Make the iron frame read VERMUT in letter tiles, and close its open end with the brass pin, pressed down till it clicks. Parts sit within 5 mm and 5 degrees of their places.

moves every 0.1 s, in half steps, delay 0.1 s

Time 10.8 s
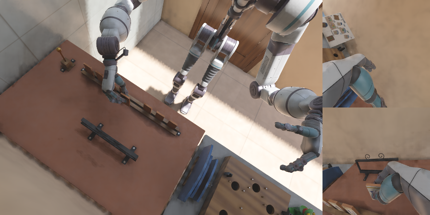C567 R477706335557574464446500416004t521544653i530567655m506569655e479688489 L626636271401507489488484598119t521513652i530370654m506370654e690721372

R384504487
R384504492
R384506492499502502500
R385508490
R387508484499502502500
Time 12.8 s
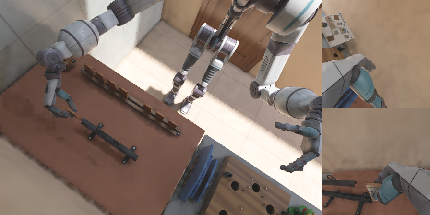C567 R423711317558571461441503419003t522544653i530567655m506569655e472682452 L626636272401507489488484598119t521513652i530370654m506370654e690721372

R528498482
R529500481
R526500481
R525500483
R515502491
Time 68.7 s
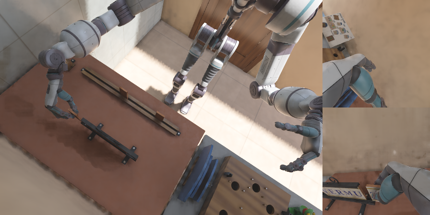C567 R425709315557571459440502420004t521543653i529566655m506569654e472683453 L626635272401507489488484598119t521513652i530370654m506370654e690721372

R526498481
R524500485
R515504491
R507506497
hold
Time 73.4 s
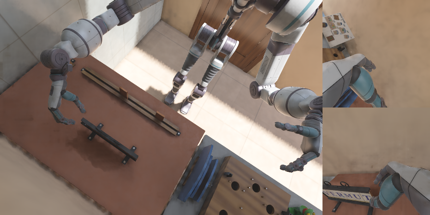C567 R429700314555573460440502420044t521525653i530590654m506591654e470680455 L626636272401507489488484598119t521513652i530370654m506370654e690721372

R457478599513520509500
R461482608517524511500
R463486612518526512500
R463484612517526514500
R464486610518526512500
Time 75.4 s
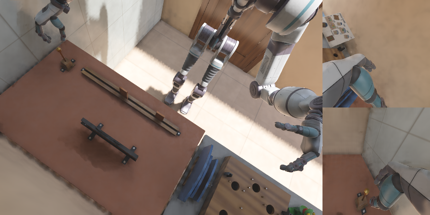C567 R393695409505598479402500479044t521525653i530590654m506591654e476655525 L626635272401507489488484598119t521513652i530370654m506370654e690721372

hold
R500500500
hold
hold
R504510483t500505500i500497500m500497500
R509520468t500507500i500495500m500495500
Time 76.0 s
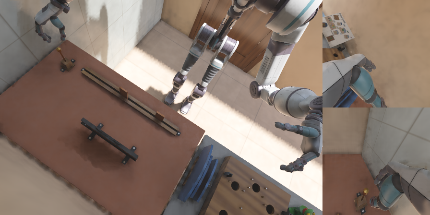C567 R393696408505598480402500479043t521526653i530589654m506590654e475655525 L626635272401507489488484598119t521513652i530370654m506370654e690721372

R511528462
R507532467t500505500i500495500m500495500
R506534476t500504500i500495500m500495500e492500487
R504532486t500504500i500495500m500495500e495502492
R502520494t500504500i500495500m500495500
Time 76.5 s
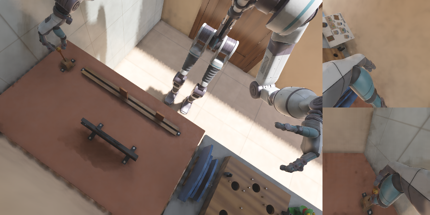C567 R395704401505598480402500479027t522535653i530581655m506582654e472654521 L626636272401507489488484598119t521513652i530370654m506370654e690721372

Rt500504500i500495500m500495500
Rt500505500i500495500m500495500
Rt500505500i500495500m500495500
Rt500505500i500495500m500495500
Rt499500500i500495500m500495500
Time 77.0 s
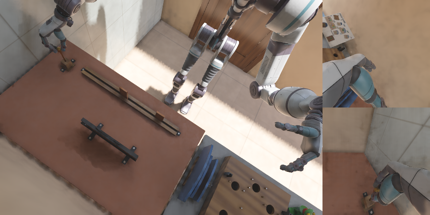C567 R395704401505598480402500479015t522540654i530575655m506575655e472655521 L626635272401507489488484598119t521513652i530370654m506370654e690721372

R500502500t501512496i500493497m500497498
Rt502525490i500486494m500494496
Rt504533487i500483493m500492496
Ri499482493m501490496
Rt503523492i499487495m501491496
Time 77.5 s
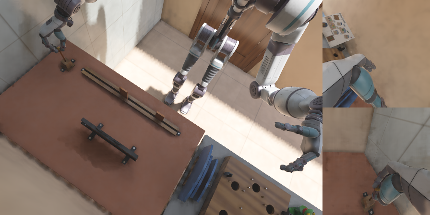C567 R395705401505598480402500479009t522544652i531571654m505575654e472655521 L626636272401507489488484598119t521513652i530370654m506370654e690721372

Rt503520493i498489496
hold
R500488500
R500466500
R500444500t503523492i499487495
R500432500
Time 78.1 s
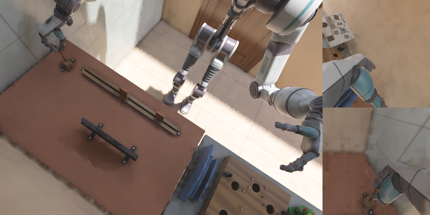C567 R395701401505598480402500479009t521544652i530571654m505575654e472653521 L626635272401507489488484598119t521513652i530370654m506370654e690721372

R504428493t503526490i499485494m501489496
R506426483500496500500t504529488i499483492m501488495e481462492
R513440461500490500500t504530487i499482492e474450485
R524466434500482500500
R532486418502478501500t504529488
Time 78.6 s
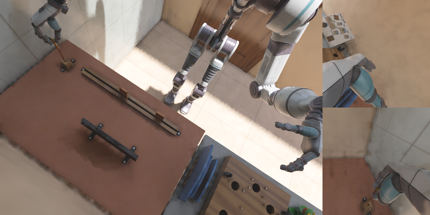C567 R396685397505598480403500476008t521544652i529571654m505575654e468646520 L626635272401507489488484598119t521513652i530370654m506370654e690721372

R527494425502478501500e466436468
R521496438500482500500e476466470
R519498448498486499500e490524465
R521498445497484501500e500578452
R528500428497480501500e505610429
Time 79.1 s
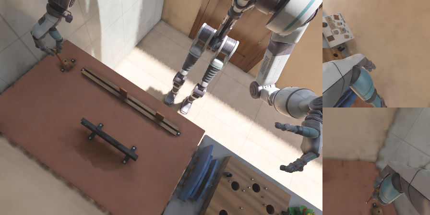C567 R404683379508598482409500459008t521545652i529571654m504575654e461642508 L626635272401507489488484598119t521513652i530370654m506370654e690721372

R535500406500474500500t504528488i500483493m502487494e501602410
R541498388500470500500
R542494387501470503500
R544496388501470503500
R542494391499470502500
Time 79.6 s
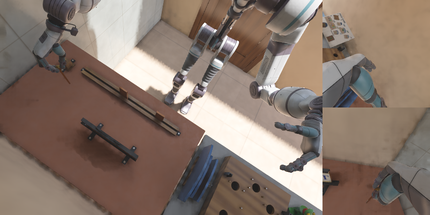C567 R413683355511598484421499439008t522545652i530571654m505575654e460660484 L626636271401507489488484598119t521513652i530370654m506370654e690721372

R543494390499470502500
R542496391499470502500
R543500392500472500500
R545500398500474500500
R547502409499480502500
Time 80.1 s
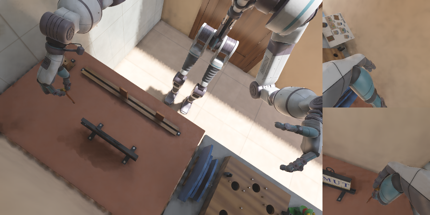C567 R424682327514598488439499421008t522545652i530571654m505575654e461666457 L626636272401507489488484598119t521513652i530370654m506370654e690721372

R546504422499488502500
R543506442
R535506456498498499500
R522504476
R508502491
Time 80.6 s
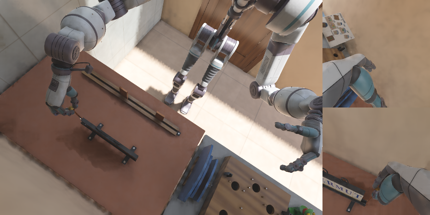C567 R434683311515598489446499416008t522545652i530571654m505575654e464669445 L626636272401507489488484598119t521513652i530370654m506370654e690721372

R500500500499500502500
hold
hold
hold
R506508494502500501500
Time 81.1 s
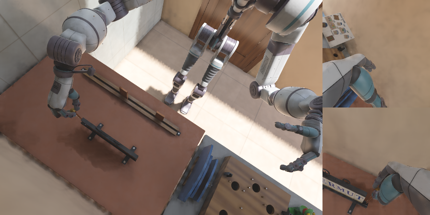C567 R434684311514598489446498416008t522545652i530571654m505575654e464669445 L626635272401507489488484598119t521513652i530370654m506370654e690721372

R513516492503500502500
R516522489502500504500
R514520490502500504500
R509514494
hold
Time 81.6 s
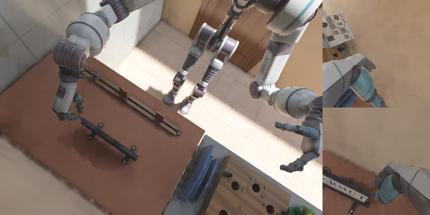C567 R437688309512599491446499416008t522545652i530571654m505575654e465671443 L626636272401507489488484598119t521513652i530370654m506370654e690721372

hold
Rt503527489m502486493
hold
hold
R499500497
hold
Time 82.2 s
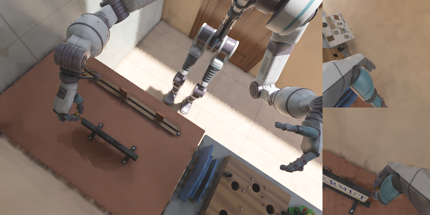C567 R437688309512599491446499416008t522545652i530571654m506576654e465671443 L626635272401507489488484598119t521513652i530370654m506370654e690721372

R499504497
R501510498
R501514498
R500514500
R500514500
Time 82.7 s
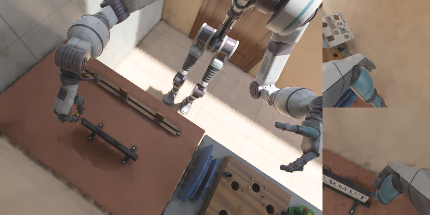C567 R437690308512599491446499416008t522545652i530571654m506576654e466671443 L626636272401507489488484598119t521513652i530370654m506370654e690721372

R502516501
hold
R500504500
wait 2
R500514500
R500522500
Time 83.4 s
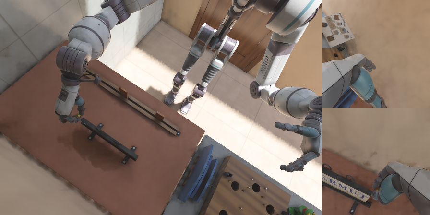C567 R437692308512599491446499416008t522545652i530571654m506576654e466672443 L626636272401507489488484598119t521513652i530370654m506370654e690721372

R499530502
R498532499t504528489i499482493m501485493
R498526499
hold
hold
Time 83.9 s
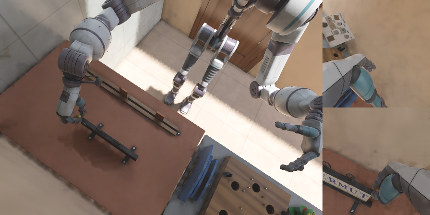C567 R437695308512599490446498416008t523544652i531570653m506575654e467673444 L626636272401507489488484598119t521513652i530370654m506370654e690721372

R497506501
R497496501
R498494499
hold
R500494500
Ri498484493
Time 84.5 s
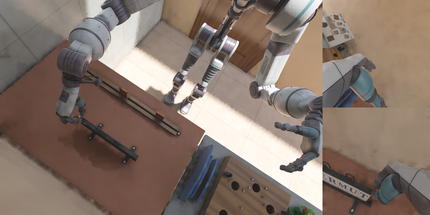C567 R437695308512599491446499416008t523544652i531570654m506575654e467673444 L626635272401507489488484598119t521513652i530370654m506370654e690721372

hold
Rt501514495i499492497m500493497
Rt501500500i501500500m500499500
Rm500501500
Rt501500500i501501500
Rt500500499i500501500m500501500
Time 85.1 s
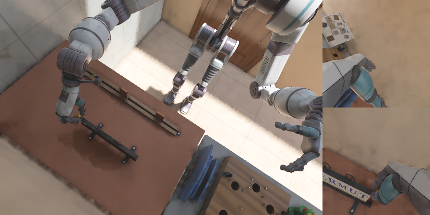C567 R437694308512599491446498416012t523542653i531571654m506577655e467673443 L626635272401507489488484598119t521513652i530370654m506370654e690721372

Ri500501500
Rt499495500i500506500m501504500
Rt499489500i499512500m500509499
Rt499486500i499515500m500513499
Rt499490501i499511501m499509500
Rm500503501
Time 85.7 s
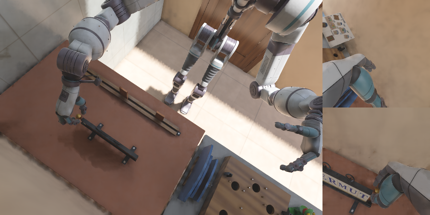C567 R437694308512599491446499416036t522530653i530585654m506588654e467673443 L626635272401507489488484598119t521513652i530370654m506370654e690721372

hold
Rm500498500
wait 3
R500490500
R500470500
R498448506
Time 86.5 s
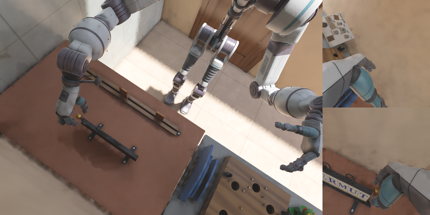C567 R437693308512599491446499416041t521527654i530589655m506588654e466672443 L626636272401507489488484598119t521513652i530370654m506370654e690721372

R498436518e483470508
R492438538
R485444564
R483458582
R481458585
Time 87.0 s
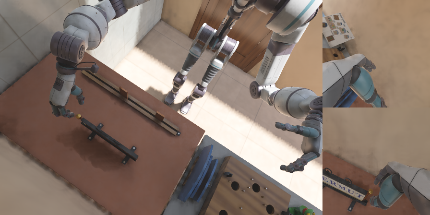C567 R435679317511599491446498416041t521527654i530589655m506588654e462666452 L626636272401507489488484598119t521513652i530370654m506370654e690721372

R483464575
R486472558
R492484538
hold
R498498503
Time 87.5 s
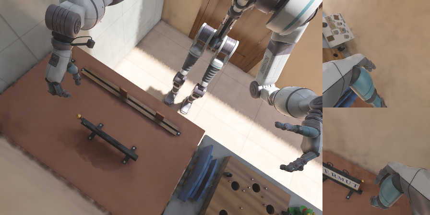C567 R432672332511599490446498416041t521527654i530589655m506588654e459662464 L626635272401507489488484598119t521513652i530370654m506370654e690721372

hold
hold
hold
hold
hold
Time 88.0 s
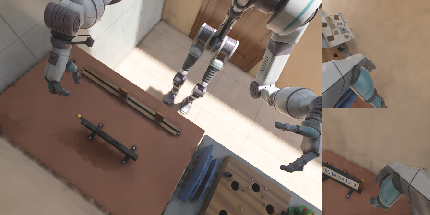C567 R432672332512599491446499416041t521527654i530589655m506588654e459662464 L626635272401507489488484598119t521513652i530370654m506370654e690721372

hold
hold
hold
hold
hold
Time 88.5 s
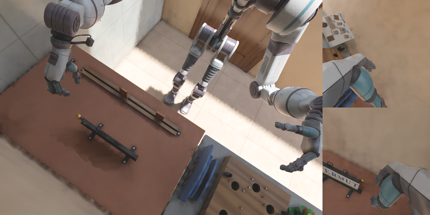C567 R432672332512599491446499416041t521527654i530589655m506588654e459662464 L626635272401507489488484598119t521513652i530370654m506370654e690721372

done
